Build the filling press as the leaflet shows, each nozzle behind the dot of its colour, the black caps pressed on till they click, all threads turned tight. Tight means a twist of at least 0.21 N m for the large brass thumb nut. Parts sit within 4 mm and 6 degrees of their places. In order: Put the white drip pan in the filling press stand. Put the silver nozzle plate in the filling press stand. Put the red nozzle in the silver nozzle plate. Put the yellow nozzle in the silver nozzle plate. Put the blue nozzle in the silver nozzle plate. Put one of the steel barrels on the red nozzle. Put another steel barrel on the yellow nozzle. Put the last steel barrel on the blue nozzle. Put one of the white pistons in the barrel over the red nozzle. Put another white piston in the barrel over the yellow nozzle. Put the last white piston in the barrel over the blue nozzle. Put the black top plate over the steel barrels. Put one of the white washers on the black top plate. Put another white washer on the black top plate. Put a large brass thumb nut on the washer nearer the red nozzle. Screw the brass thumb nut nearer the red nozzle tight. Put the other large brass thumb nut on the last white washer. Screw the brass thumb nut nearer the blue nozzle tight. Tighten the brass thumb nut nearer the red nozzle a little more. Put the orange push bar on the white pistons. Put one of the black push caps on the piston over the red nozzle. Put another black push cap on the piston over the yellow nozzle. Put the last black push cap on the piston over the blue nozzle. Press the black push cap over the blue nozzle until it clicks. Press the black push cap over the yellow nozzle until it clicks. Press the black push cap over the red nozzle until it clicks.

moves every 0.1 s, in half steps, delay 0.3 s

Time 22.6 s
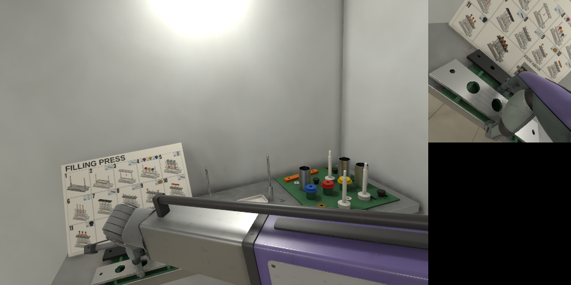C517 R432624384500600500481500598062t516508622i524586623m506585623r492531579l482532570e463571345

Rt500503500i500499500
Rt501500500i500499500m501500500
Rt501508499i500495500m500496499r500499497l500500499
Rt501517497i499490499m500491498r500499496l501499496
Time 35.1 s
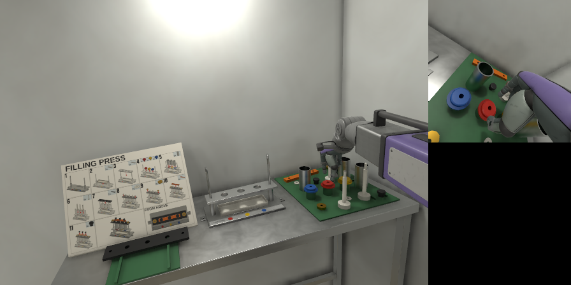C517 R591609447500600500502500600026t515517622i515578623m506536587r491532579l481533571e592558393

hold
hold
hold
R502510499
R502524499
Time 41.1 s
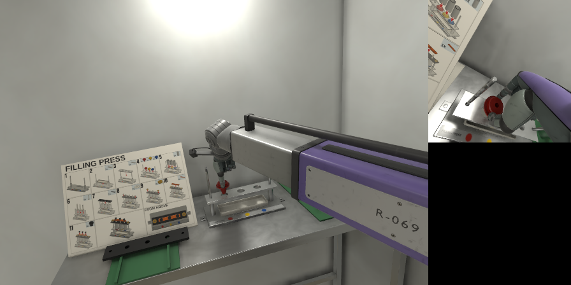C517 R494598439500600499502501600013t515524623i516570623m507532571r492528565l483531557e511549390

R503504497
R502512496
R500524497
R500530497
R502532499
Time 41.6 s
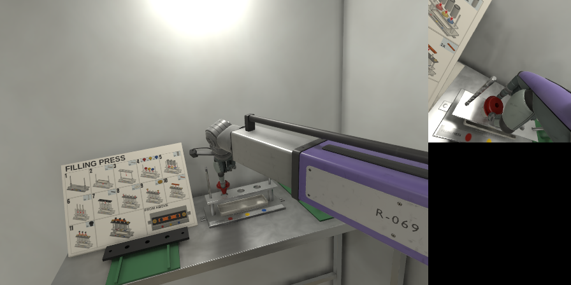C517 R494598439500600499502501600013t515524623i516570623m507532571r492528565l483531557e511549390

R503528497
R503518500
hold
hold
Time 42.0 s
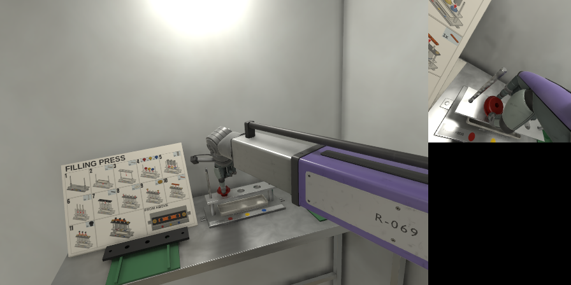C517 R494604438500600499502501600013t515524623i516570623m507532571r492528565l483531557e511554390

R503496497
Rt502519494m500500499
Rt501510498i501492499r500500499
R502500499t500499500i500499500m500500501r500500501
Ri500501500m500500501r499500500
Rt500499500r500500499
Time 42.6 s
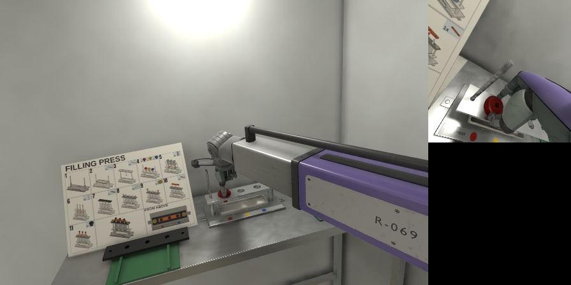C517 R494606438500600499502501600012t515524622i516570623m507532571r492528565l483531557e511556390

Rt500499500i500501500r500500499
Ri500501500
Rt500495500i500505500r500500501l500500501
R502496499t500493499i500509499m500500506r500500503l500499505
R502484499t500495499m500500507r499502506l499500509
R502466499t500498500i499504500m500502510r499502508l500500506
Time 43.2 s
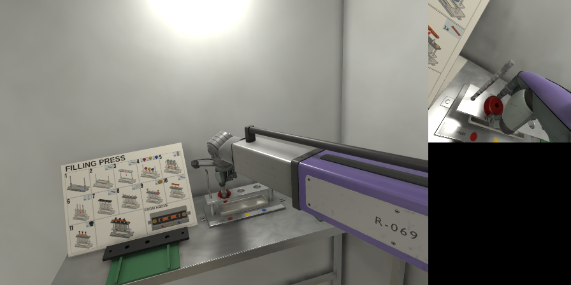C517 R494606439500600499502501600017t515520623i516573623m507532571r492528565l483531557e511556390

R506438500i499500500m500502507l500501504
R511412501501498502500t500501500m500502505r500500505l500501502
R527394500500494500500m500501503r500501503l500501502
R547392502500488500500i500499500m500501503r500501503l500501506
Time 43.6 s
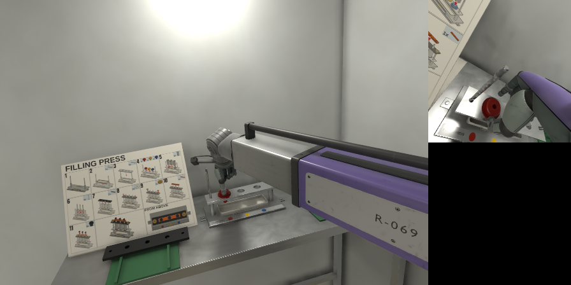C517 R494603439500600499502501600026t515515622i515580623m507533580r492530573l482531564e511554390

R571404505500484500500m500501503l500501505
R592422508500478500500
R607444510500474500500m499501502
R615466511500472500500
